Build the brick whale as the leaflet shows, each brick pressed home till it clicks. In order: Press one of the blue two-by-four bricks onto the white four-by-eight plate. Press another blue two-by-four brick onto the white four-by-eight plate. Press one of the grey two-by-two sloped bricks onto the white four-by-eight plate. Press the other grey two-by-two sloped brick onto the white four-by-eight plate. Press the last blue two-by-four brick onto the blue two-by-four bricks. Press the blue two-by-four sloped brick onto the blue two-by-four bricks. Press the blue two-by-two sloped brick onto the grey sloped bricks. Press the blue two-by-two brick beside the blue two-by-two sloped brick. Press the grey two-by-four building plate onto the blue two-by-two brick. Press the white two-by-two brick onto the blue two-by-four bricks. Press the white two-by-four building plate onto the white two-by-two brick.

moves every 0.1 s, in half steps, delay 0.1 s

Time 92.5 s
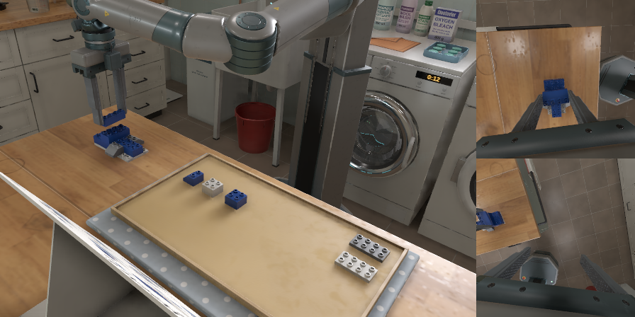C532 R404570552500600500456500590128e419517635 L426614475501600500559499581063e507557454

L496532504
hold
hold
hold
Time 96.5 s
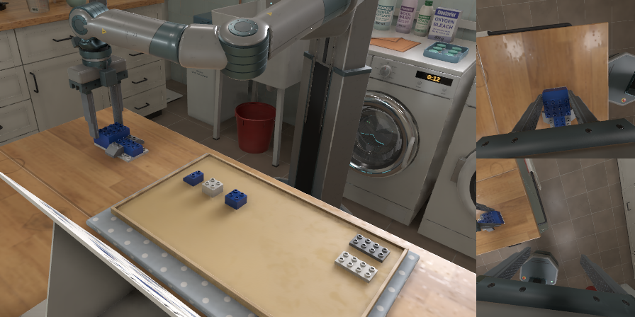C532 R405570552500600500456500590128e419516635 L424623476500600500560500580063e507559454

hold
hold
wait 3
L502494500
L504476500
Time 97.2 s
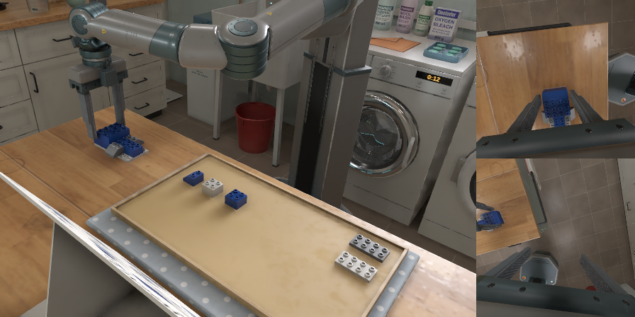C532 R405570552500600500456500590128e419516635 L424623476500600500560500580075e507559454

L506456498500496500500
L518444489500476500500
L531444479500450500500
L545456466500428500500
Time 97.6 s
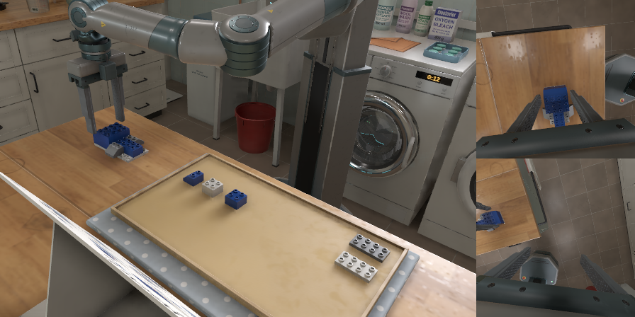C532 R404570552500600500456500590128e420516635 L426616475500600500555500583075e508557452

L554466458500416500469
L558480454500412500500e550502460
L562488451500412500500
L562492451500412500500
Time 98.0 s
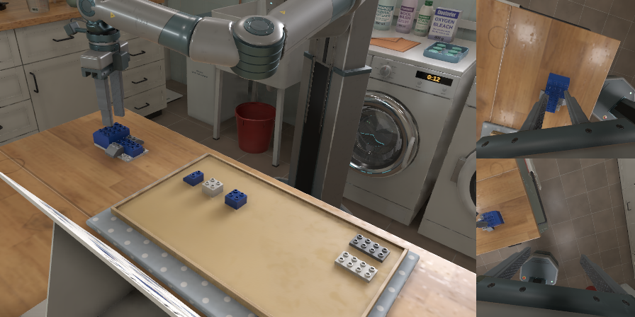C532 R405570552500600500456500590128e420517635 L434611468500600500512500599044e517557445

L562494453500412500500
L562496453500410500500
L562498453500410498500
L562496451500410498500e555508472
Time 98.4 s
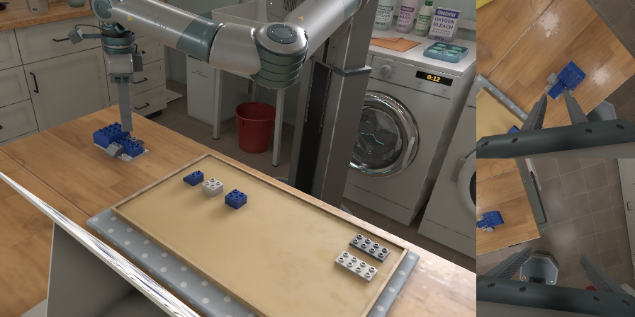C532 R405570552500600500456500590128e420517635 L444611461499600500463500593044e527559440

L562496451500412500500e557488466
L562496451500412500500e561486466
L562496453500412500500e561486468
L562496453502410500500
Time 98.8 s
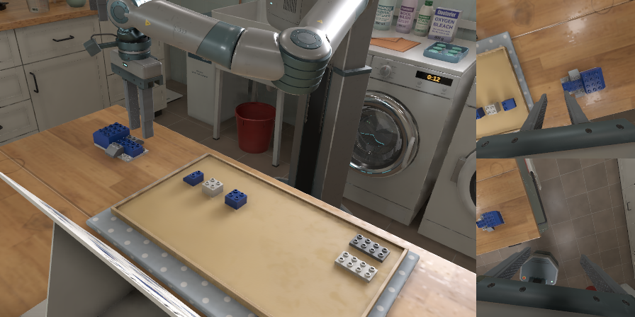C532 R405570552500600500456500590128e419517635 L453610452500600499423500564044e537558434

L562496453502410500500
L562496453502410500500
L562494453500412500500
L562496455500412498500
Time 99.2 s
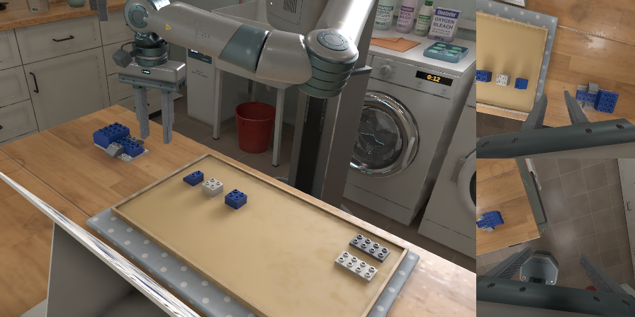C532 R405570552500600500456500590128e419517635 L463610445500600500402500519044e548558430

L562494453500412498500
L562498455500410500500
L560502454500410500500
L560510456500410500500
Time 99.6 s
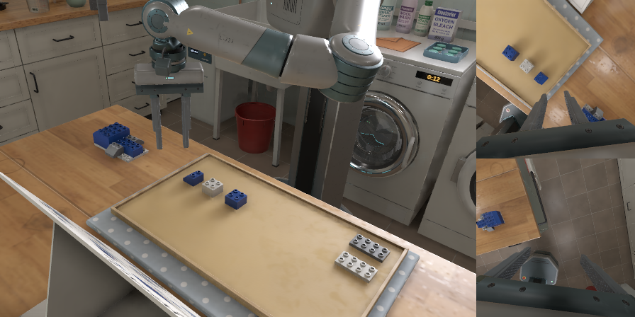C532 R405570552500600500456500590128e419517635 L473610437500600500405500469044e558559428

L554518458500414500500e550504492
L541530470500430500500e542504494
L527538481498450500500e524510499
L514532493498472500500
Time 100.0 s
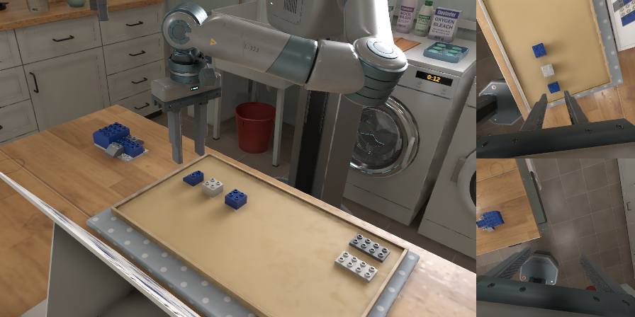C532 R405570552500600500456500590128e419517635 L481613430500600500428500430044e566559426

hold
L500504502500496500500
hold
hold
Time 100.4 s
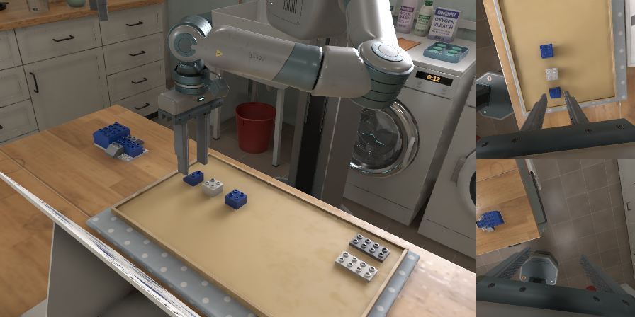C532 R405570552500600500456500590128e420517635 L482617430500600500435500424044e567560427

hold
hold
L502496504
L500496504
hold
L500496504
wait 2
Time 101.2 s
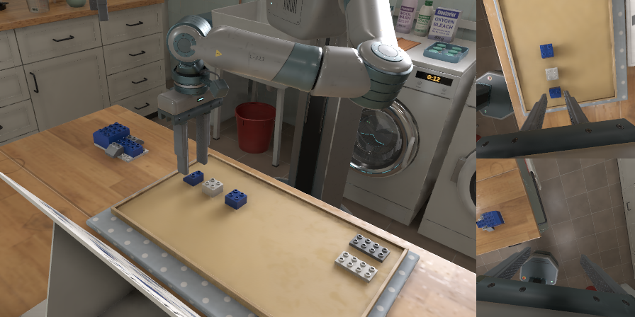C532 R405570552500600500456500590128e419517635 L482617430500600500435500424044e567560427

L502510504
L502526502
L502538502
L500538502
L500524502
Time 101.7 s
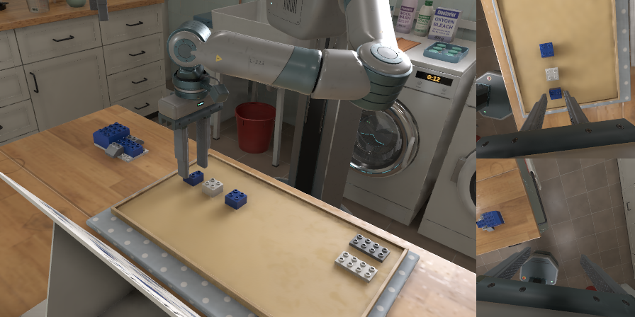C532 R405570552500600500456500590128e420517635 L482621430501600500435500424044e567562427

L500512504
hold
L502498504500500500474
hold
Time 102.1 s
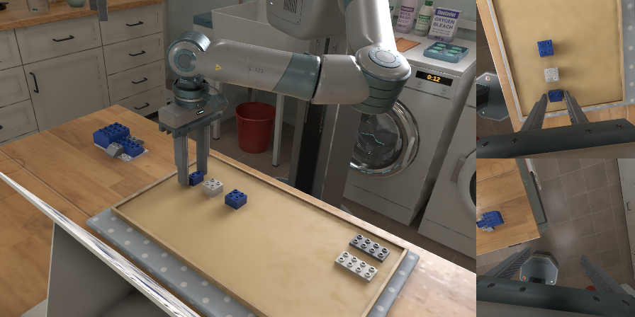C532 R405570552500600500456500590128e420517635 L482624430501600500435500424043e567563427

hold
hold
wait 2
L500476502
L498456502500504500500
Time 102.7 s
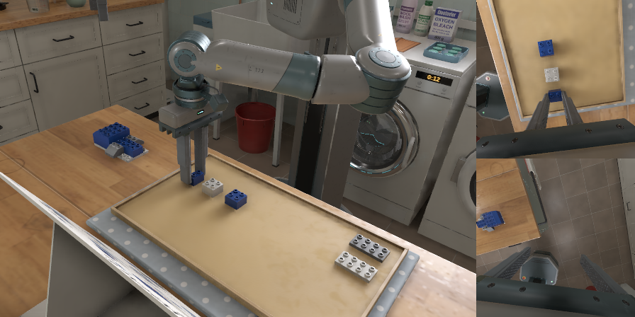C532 R405570552500600500456500590128e420517635 L482623430501600500435501424031e567563427

L492440508500520500500
L487440515500538500500
L477448523500560500500
L469458529500574500500
